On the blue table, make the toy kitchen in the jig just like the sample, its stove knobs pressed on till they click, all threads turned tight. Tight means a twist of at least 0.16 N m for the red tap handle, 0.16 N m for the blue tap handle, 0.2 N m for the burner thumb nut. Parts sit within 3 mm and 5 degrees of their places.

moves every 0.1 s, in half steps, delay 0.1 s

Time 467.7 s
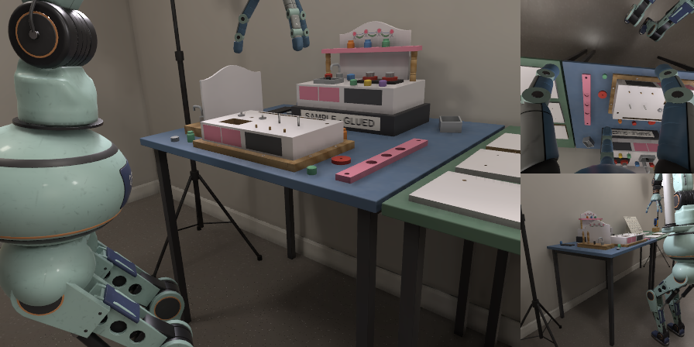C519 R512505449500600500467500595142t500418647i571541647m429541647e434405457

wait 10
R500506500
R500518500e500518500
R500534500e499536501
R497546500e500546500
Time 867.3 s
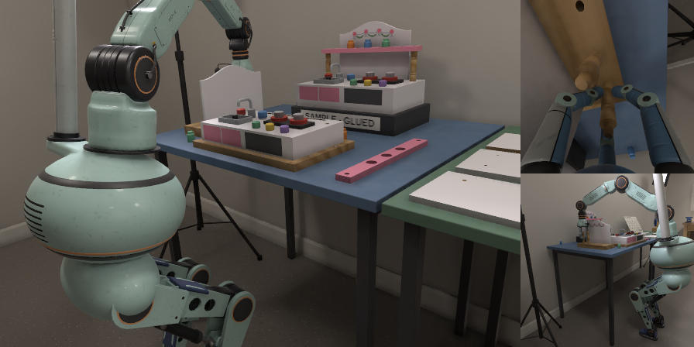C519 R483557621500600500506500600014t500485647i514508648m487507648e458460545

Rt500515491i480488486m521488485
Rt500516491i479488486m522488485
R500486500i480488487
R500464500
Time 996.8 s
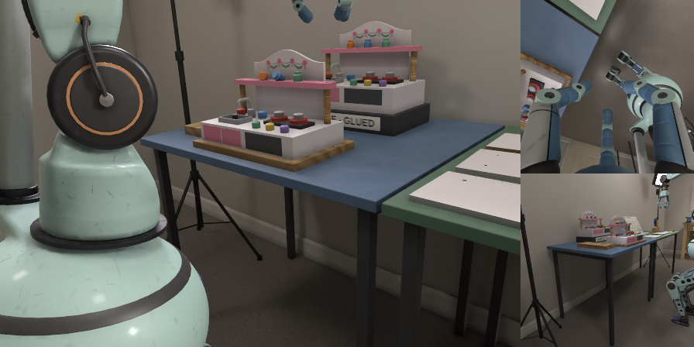C519 R531494417497600498429497430053t500466647i529517647m470517647e454421382

hold
Rt500495500i497498500m502499500
Rt500489500i495497500m505497500
hold
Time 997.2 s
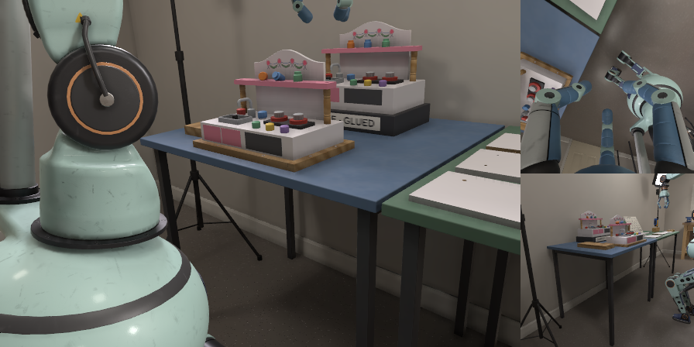C519 R531494417497600498429497430053t500465647i529517647m470517647e454421382

hold
hold
hold
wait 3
R496510496492494500500
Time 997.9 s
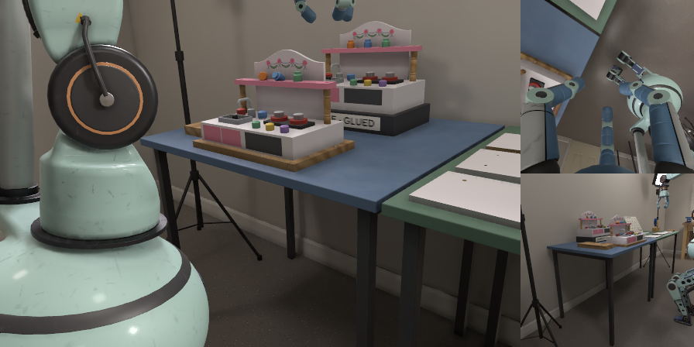C519 R531494417497600498429497430052t500455647i525514647m475515647e454421382

R493520490483488499500
R491530484475480496500
R490536480468474494500
R490538480462468494500
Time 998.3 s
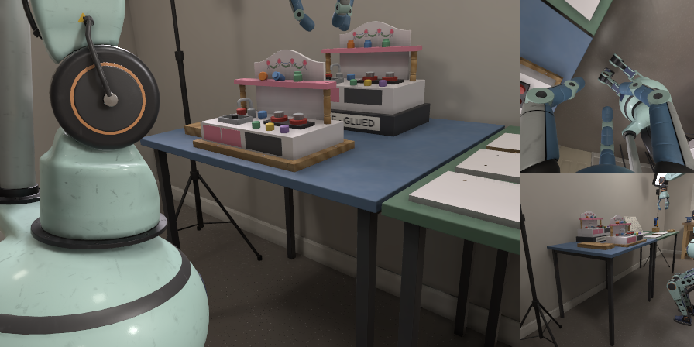C519 R530498415499599487435489425052t500455647i525514647m475515647e455421381

R492536485461464493500
R498530491462462491500
R501524499464460490500
R505520509465460488500
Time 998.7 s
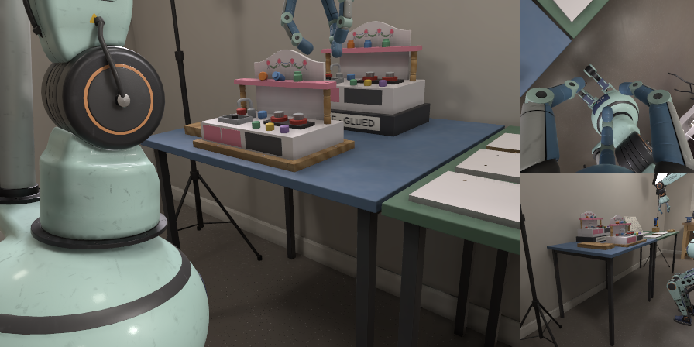C519 R529505410512591460456469416052t500455647i525514647m475515647e459421381

R509518516466458490500
R512514525468458489500
R516512532469458487500
R515510540472458487500
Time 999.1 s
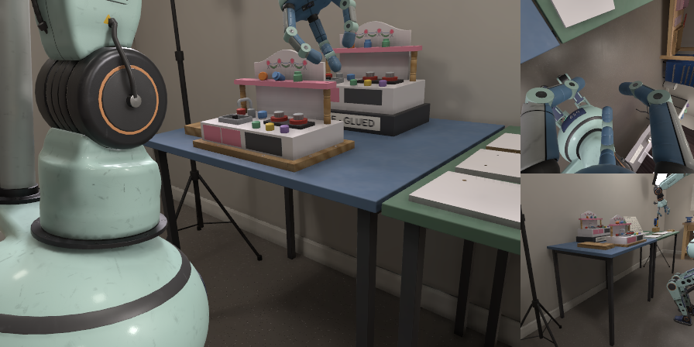C519 R531508413534577445479449416052t500455647i525514647m475515647e464422384

R515508549474456489500
R514508557474454489500
R514508566475454488500
R512508573477454486500
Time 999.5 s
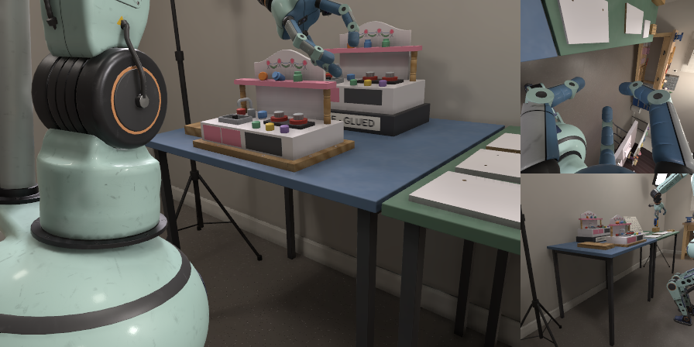C519 R536510424558561446501433426052t500455647i525514647m475515647e469423391

R511508577477452486500
R506508587478450488500
R501508591479450486500
R496510593481450488500
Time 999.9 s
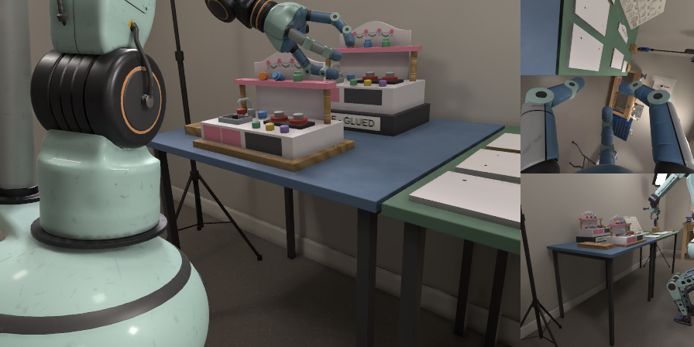C519 R538511442581546462518420443052t500455647i525514647m475515647e471426401

R490512599481450488500
R483512600484450488500
R477514602484450488500
R470518601484450488500
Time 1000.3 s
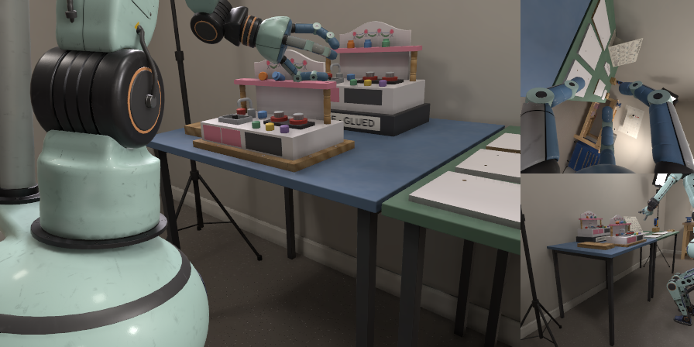C519 R537513464594534489528411464052t500455647i525514647m475515647e471430410

R463520602484448488500
R454520598486448488500
R447520594488448490500
R439524591488448490500
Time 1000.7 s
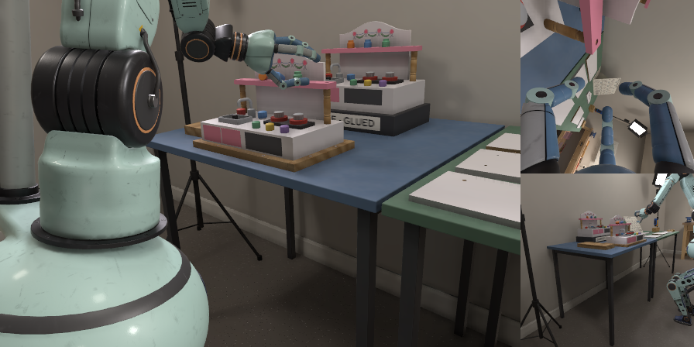C519 R528517488594525522529405486052t500455647i524514647m475515647e470433419

R435526583488448490500
R435526578488450490500
R442526569489454491500
R455526560490458492500
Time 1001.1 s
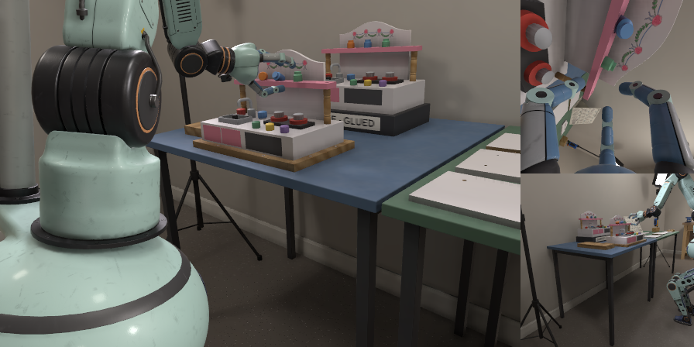C519 R514523507582522553523403506052t500455647i524514647m475515647e468437425

R472522547493466495500
R484518539496480498500
R490514531499492499500
R495508518
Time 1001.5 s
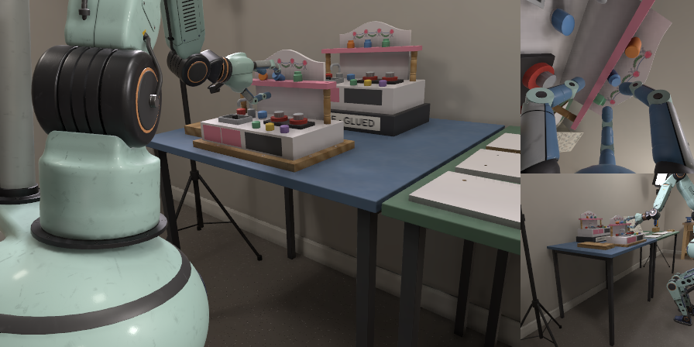C519 R506528519568523570516403516052t500455647i524514647m475515647e468440429

R500502506
hold
hold
hold
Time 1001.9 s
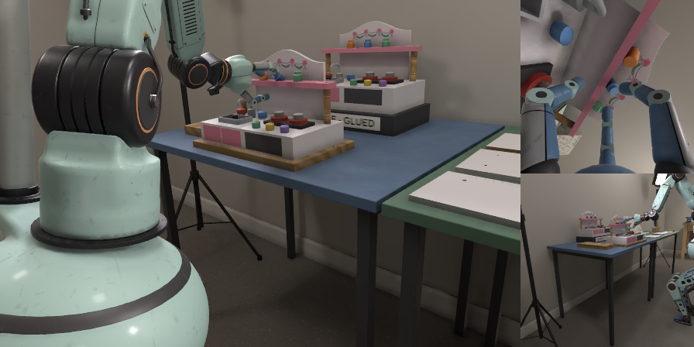C519 R505529522567522570515403516052t500455647i524514647m475515647e468441431

hold
R500502503500504500500
R501504507500506500500
R504504510
R508502509
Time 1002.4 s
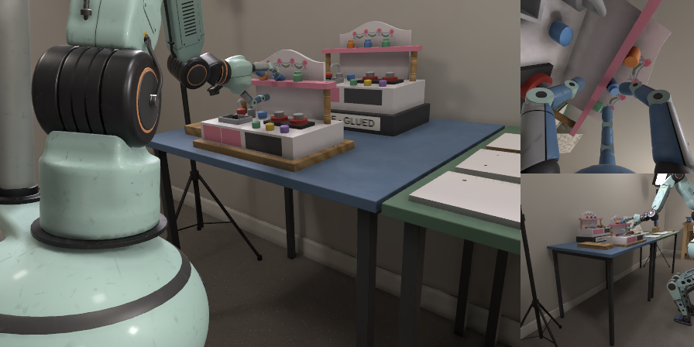C519 R505529522569522569516403516052t500455647i524514647m475515647e468442432

R508502506
R507502507
R508502509
R508502509
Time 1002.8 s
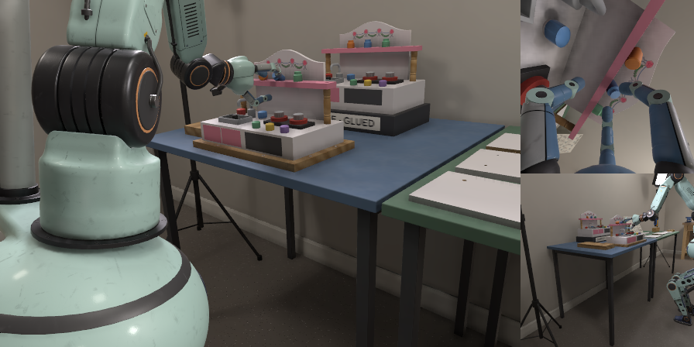C519 R507530524569522569516403516052t500455647i524514647m475515647e468443433

R508502506
R508502506
R508502509
R508504509
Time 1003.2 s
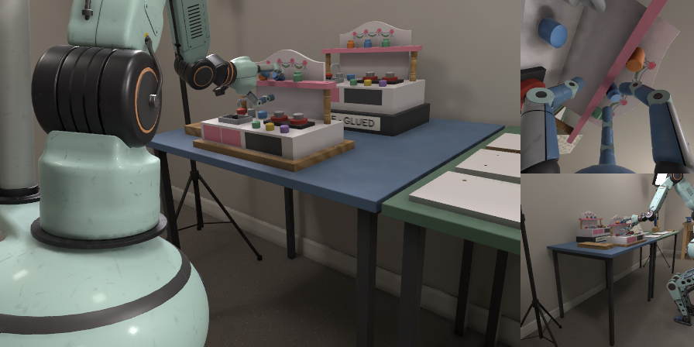C519 R509530526569522569516403516052t500455647i524514647m475515647e469443434

R507504507
R507502507
R507502507
R505502506
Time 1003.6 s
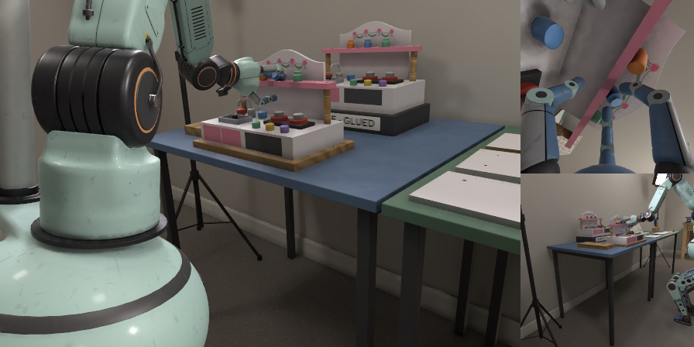C519 R511531527569522569516403516052t500455647i524514647m475515647e470445435

R505502506
R507500505
R506500503
R503502503
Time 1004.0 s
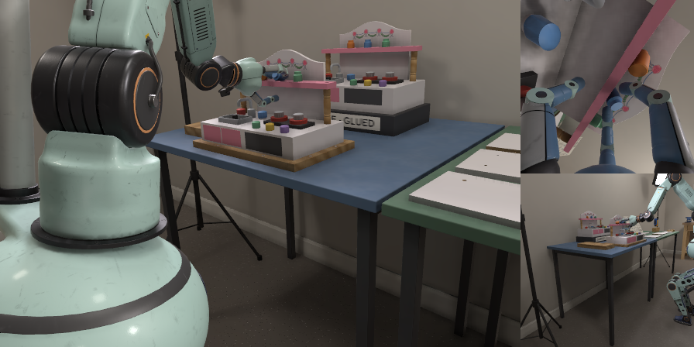C519 R512531529569522569516403516052t500455647i524514647m475515647e470445436

hold
R501500501
hold
hold
hold
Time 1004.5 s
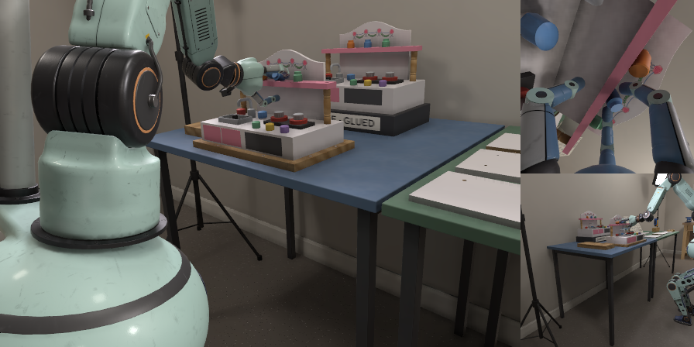C519 R512531529569522569516403516052t500455647i524514647m475515647e471446436

Ri496498501m504498501
hold
Ri496498501m504498501
Ri495497500m505497500
Ri494497499m506496499
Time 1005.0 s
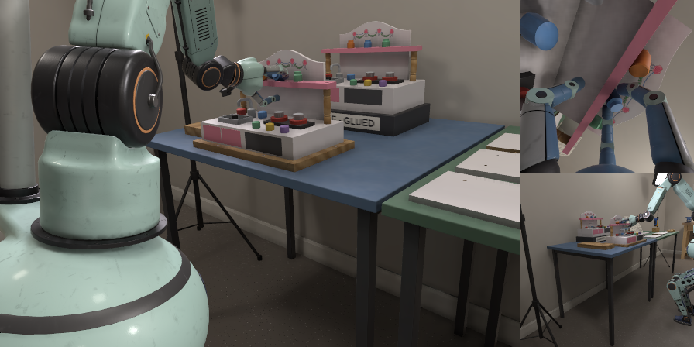C519 R512531529569522569516403516047t500455647i521512648m479513648e471446436

Ri494496499m506496499
Ri494496499m507496499
Ri494496499m507496498
Ri492496498m509496497
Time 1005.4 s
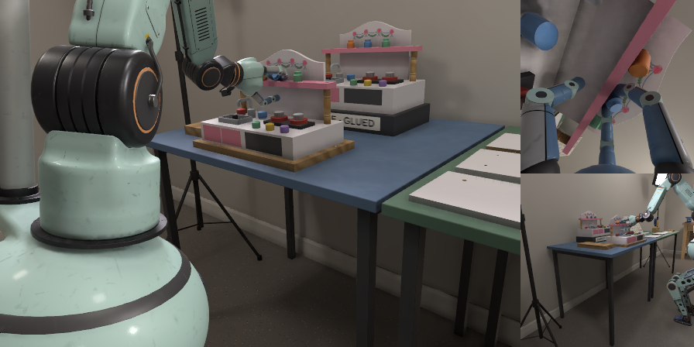C519 R512531529569522569516402516041t500455647i518510648m482510648e471446436

Ri490497496m510496496
Ri489497496
Ri489498496m511497496
R500502500499500501500
R497494497497500503500
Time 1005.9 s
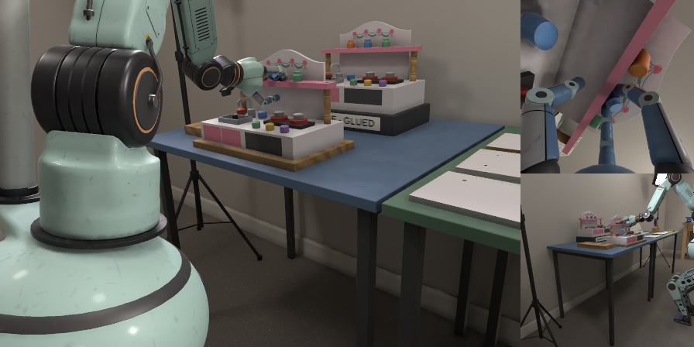C519 R512531529569522569516402516040t500455647i518509648m483509648e471446436

R495486494496500504500
R493480493492500510500
R495480494488500514500
R496478496484500515500
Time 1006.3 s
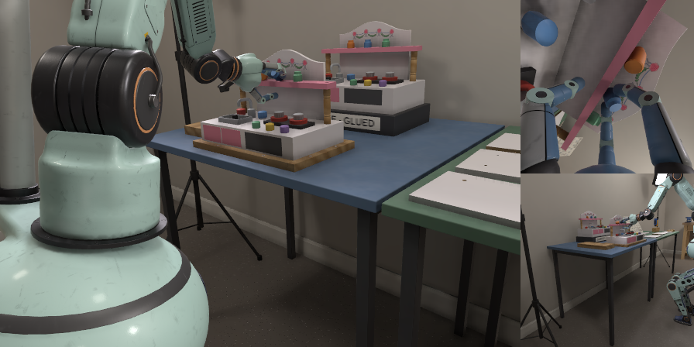C519 R511529528568527568520404519040t500455647i518509648m483508648e470442432

R497480497482500516500
R499482499484500518500
R500488500484500518500
R501490501484500518500
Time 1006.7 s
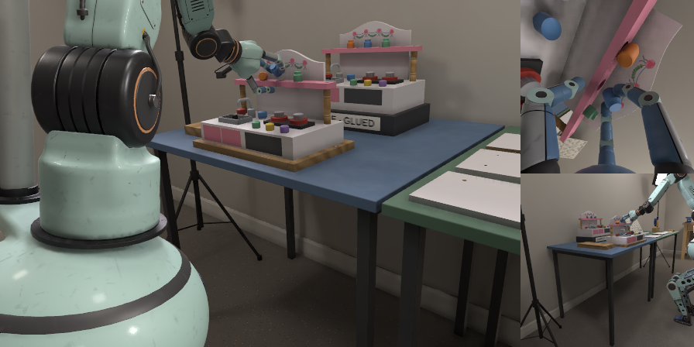C519 R511525527564543563531410530040t500455647i518509648m483508648e470437425

R501492501485502516500
R501494501485502516500
R503496503482500516500
R503496503482500516500
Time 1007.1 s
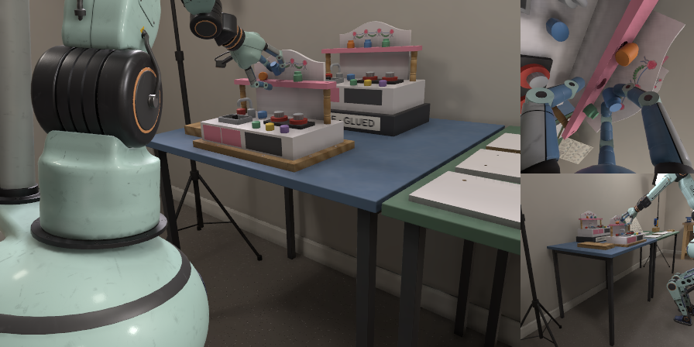C519 R511524527558558557542419540040t500455647i518509648m483508648e470435422

R503494503484500518500
R501494501484500518500
R503496500485500516500
R504498502484500518500
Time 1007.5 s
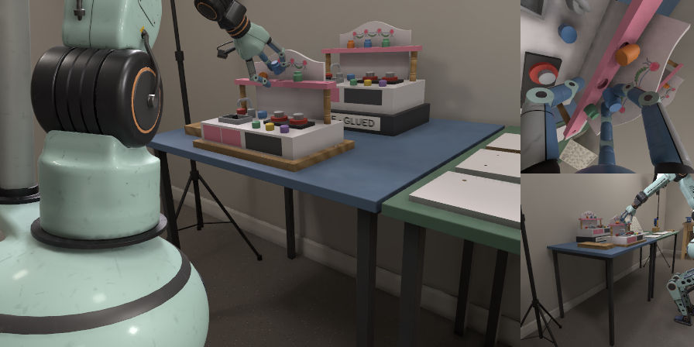C519 R511523528550571549551430549040t500455647i518509648m483508648e471435421

R504498504484500518500
R501498504482500516500
R503498503482500516500
R504500504485500516500
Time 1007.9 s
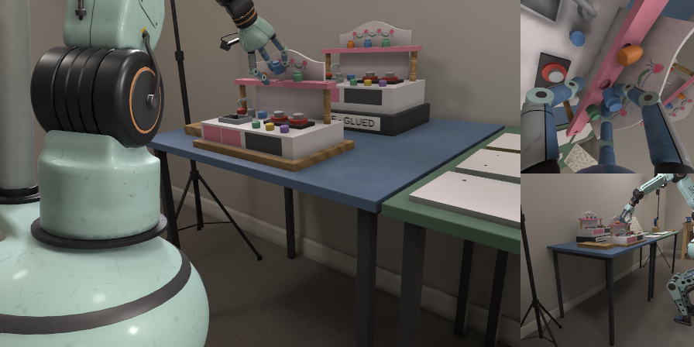C519 R511523528540583539560444557040t500455647i518509648m483508648e473437424

R504502504485500516500
R504502504484500518500
R505504506484500518500
R505508506487500515500
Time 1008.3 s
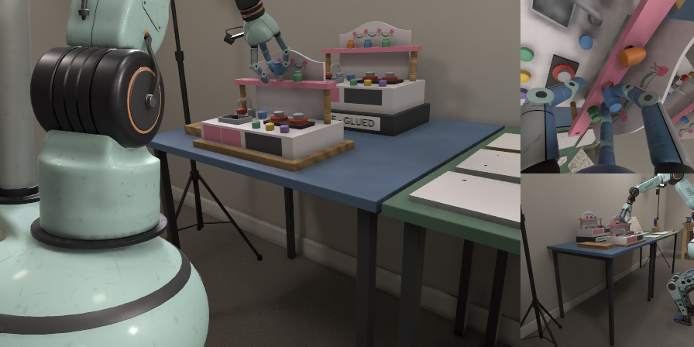C519 R512523529529591529566459563040t500455647i518509648m483508648e475441429

R504510504490500509500
R503506500494500505500
R500502500
hold
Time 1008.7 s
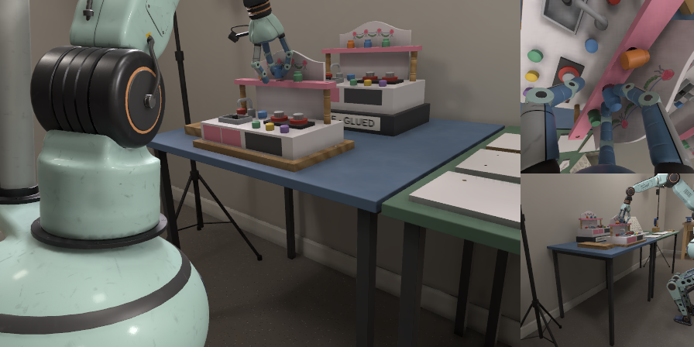C519 R513525529522595522569470566040t500455647i518509648m483508648e477445434

hold
hold
R501500501
R504502504
R504504504
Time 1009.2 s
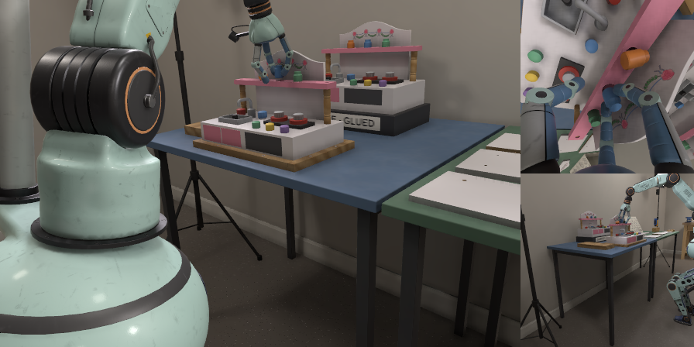C519 R513525530521595522569470566040t500455647i518509648m483508648e477446434

R503504503501500499500
R501504501
R500504500
R500504500
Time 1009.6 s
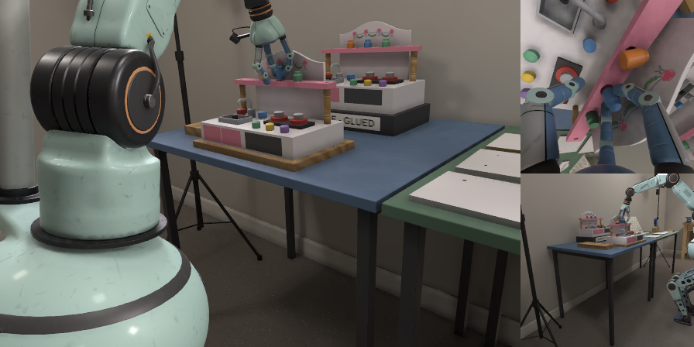C519 R513526530522595522569469566040t500455647i518509648m483508648e478446434

R500504500
hold
R499504499
hold
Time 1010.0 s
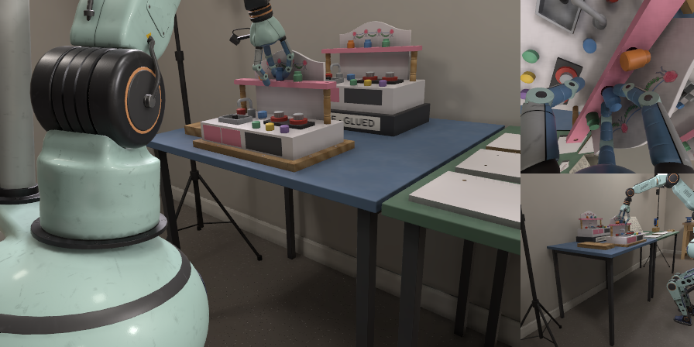C519 R513526530522595522569469566040t500455647i518509648m483508648e478446434

R500502500
R501504501
hold
R500504500
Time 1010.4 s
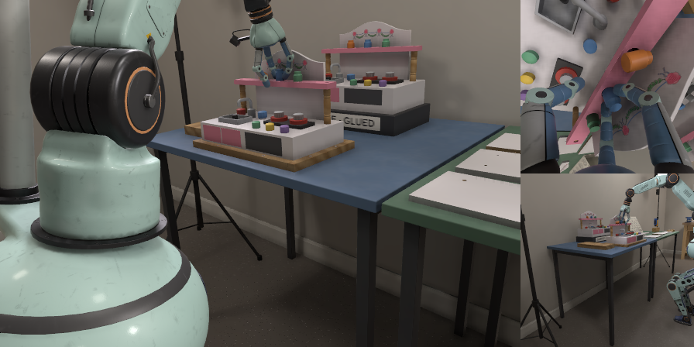C519 R513527530522595522569469566040t500455647i518509648m483508648e478446435

R499504499
R500504500
R500504500
R500500500i492498497m508498497
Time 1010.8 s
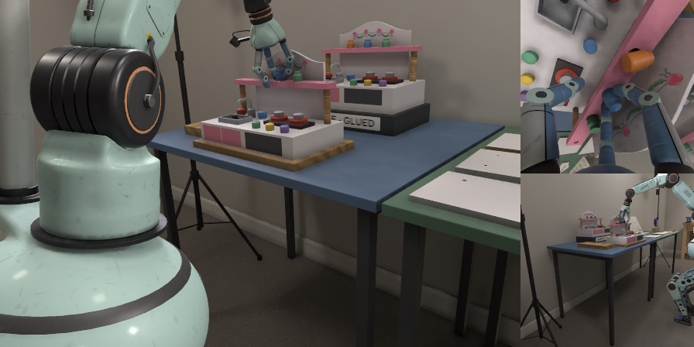C519 R513528530522595522569469565040t500455647i518509648m483508648e478446435

Ri490498496
Ri488499496
Ri487500496
Ri487501495
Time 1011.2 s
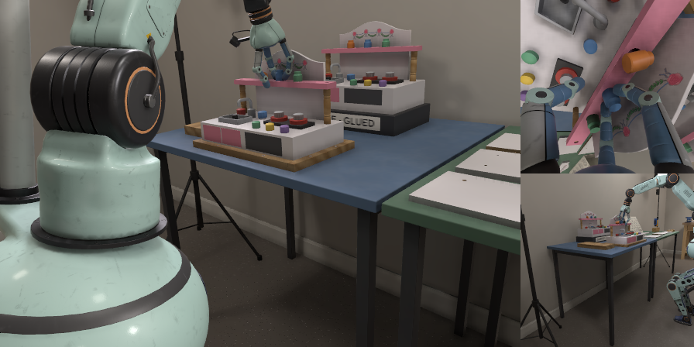C519 R513528530522595522569469566040t500455647i517508648m483508648e478446435

hold
hold
hold
hold
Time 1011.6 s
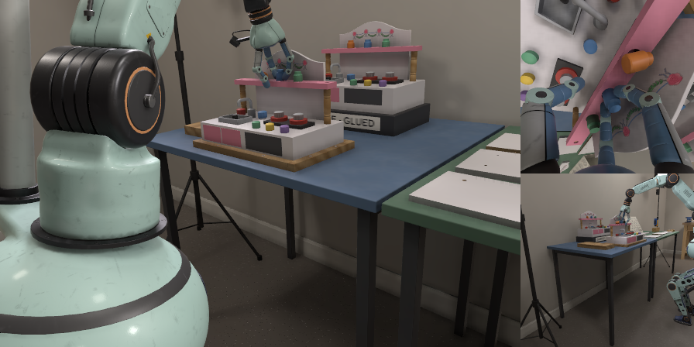C519 R513528530522595522569469566040t500455647i516510648m482507648e478446435

R500502500
R500504500
hold
R501506499
hold
R500500500
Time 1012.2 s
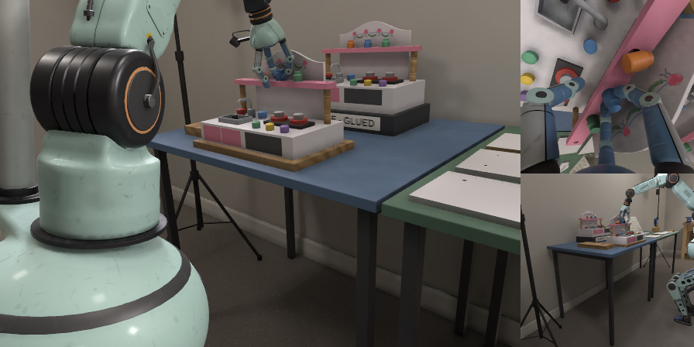C519 R513528530522595522569469566040t500455647i516511648m482508648e478446434

hold
hold
hold
Rm508499498
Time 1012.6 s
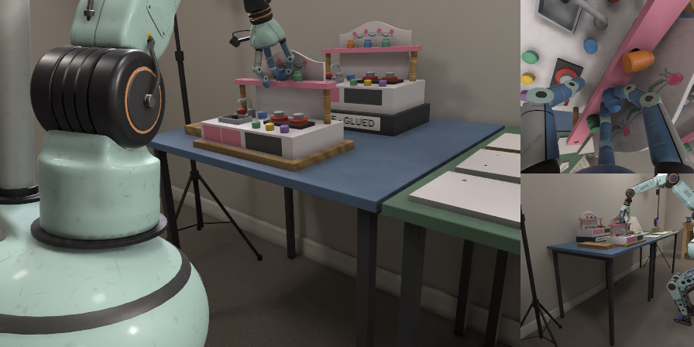C519 R513528530522595522569469566040t500455647i516511648m481507648e478446434

hold
hold
hold
R501500499
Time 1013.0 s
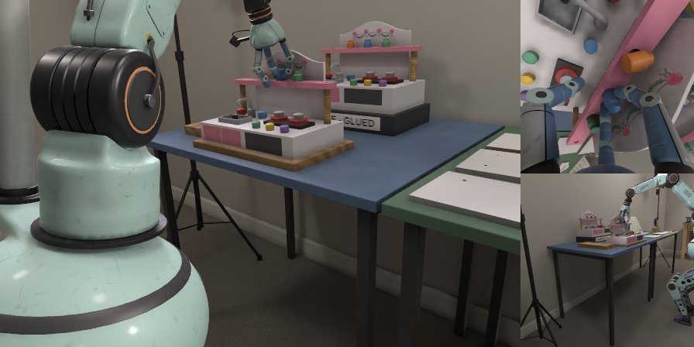C519 R513527530522595522569469566040t500455647i516511648m481507649e478446434

hold
hold
R503500500
hold
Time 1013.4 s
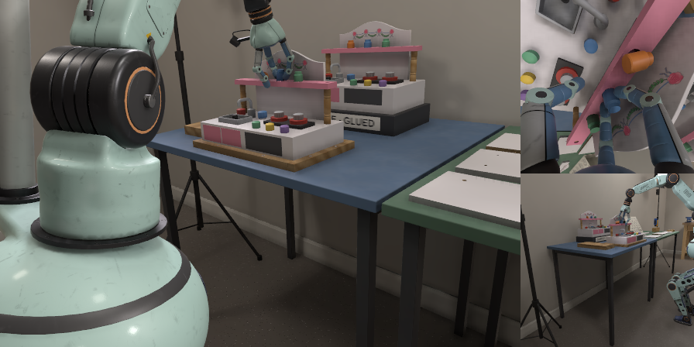C519 R513527530522595522569469566040t500455647i515511648m481507649e478446434

R501502499
hold
R500504500
hold
R500500500
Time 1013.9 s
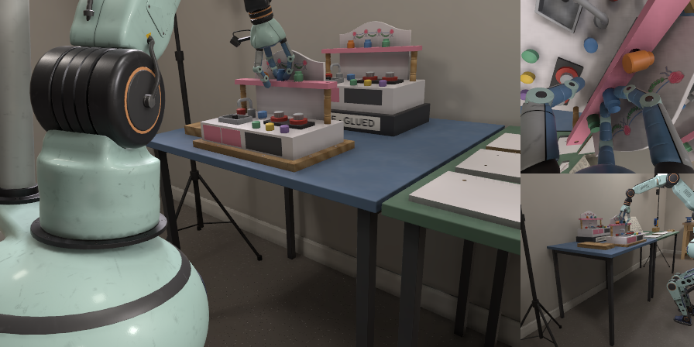C519 R513527530522595522569469566040t500455647i515511647m481507649e478446434

hold
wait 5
R500500500499500499500
R500500500497500497500
R500502503496500496500
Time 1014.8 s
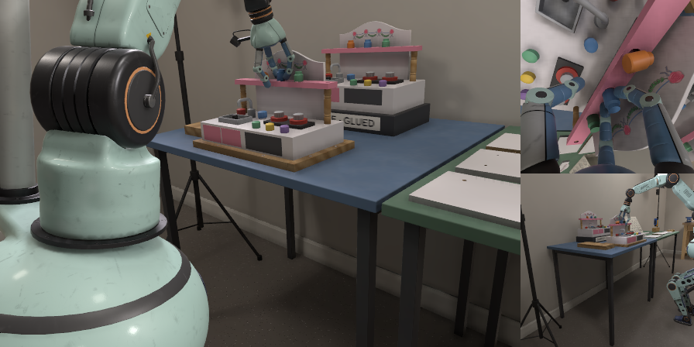C519 R513527530522595522569469566041t500455647i515511647m480507649e478446434

R499502501496500496500
R499502501494500497500
R499502501494500497500
R500502500496500496500
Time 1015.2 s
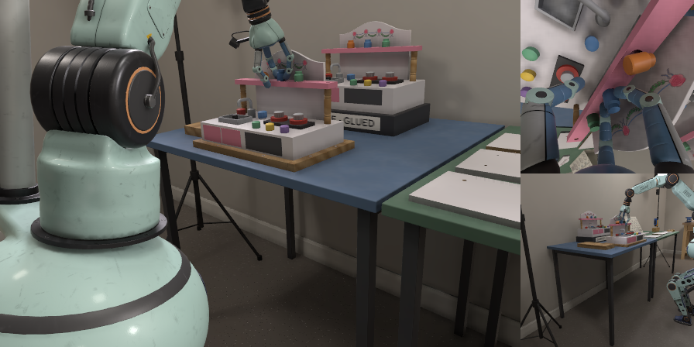C519 R513528530525595519568469567041t500455647i515511647m480507649e477447436

R500500500
R500500500497500497500
hold
R499502501
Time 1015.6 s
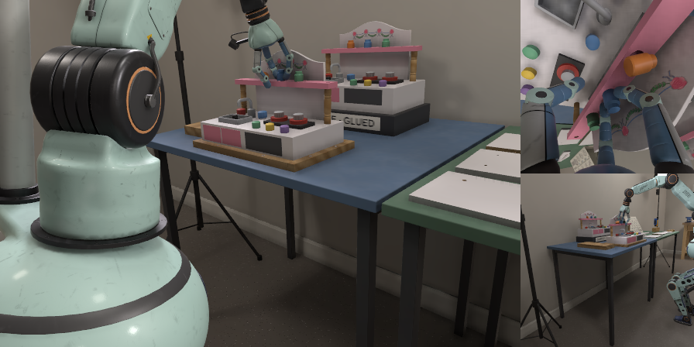C519 R513528530528595516567469568041t500455647i515511647m480507649e477448437

hold
hold
Ri502502499m497502500
Ri504502499m496503499
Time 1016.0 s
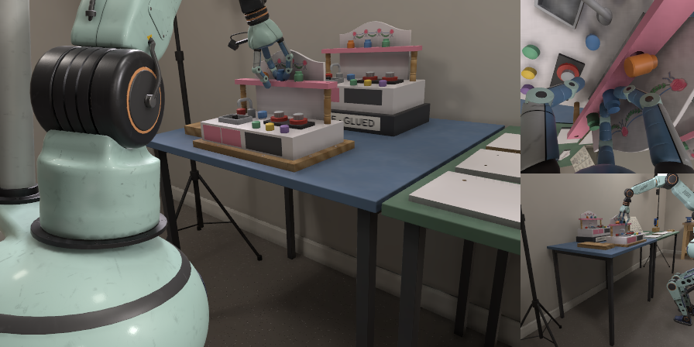C519 R513528530528595516567469568041t500455647i515511647m480507649e476448437

hold
Ri504502499m495503500
Ri506503501m497502501
Ri505502501m499502500
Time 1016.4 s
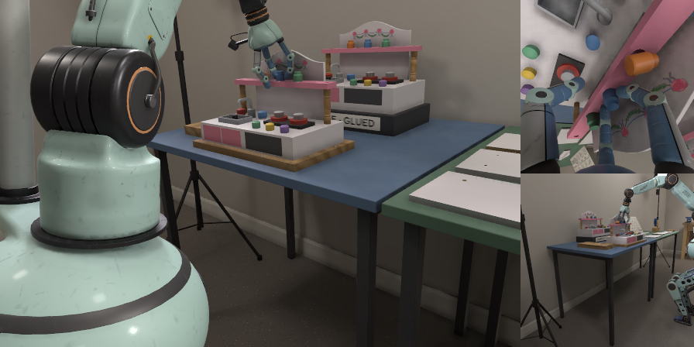C519 R513528530528595516567469568047t500455647i519514646m476510648e477448437

Ri504500501m501502499
Rm501503499
Rm500502499
hold
Rm500501499
